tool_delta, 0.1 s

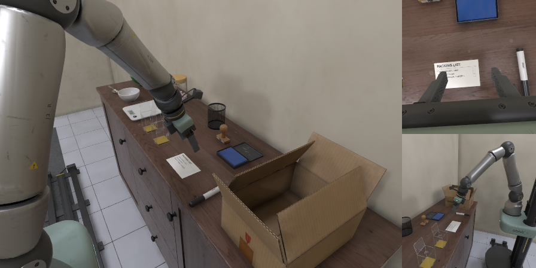R -45 443 674, 28 94 19, 53 1 -85, 74. Camera 1363, -1 52 85, 100 1 0

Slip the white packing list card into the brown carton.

R481470528500501500500
